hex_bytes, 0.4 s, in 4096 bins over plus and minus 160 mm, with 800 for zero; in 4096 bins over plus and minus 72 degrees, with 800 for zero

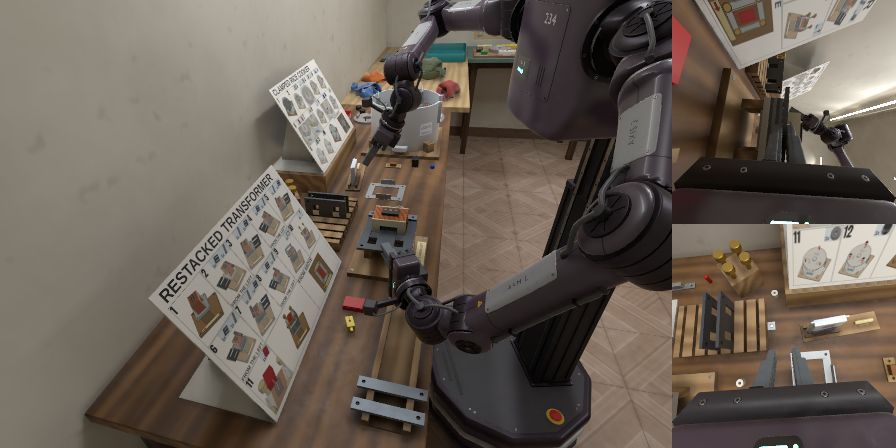R 67 485 1031, -48 87 13, 26 0 96, 22. L 80 525 645, -25 2 97, 0 -100 2, 6. Base. Camera 629, -3 57 82, 100 6 0

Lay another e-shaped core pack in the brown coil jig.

800800800800800800CD57C07FF86F800800800FEE800800800
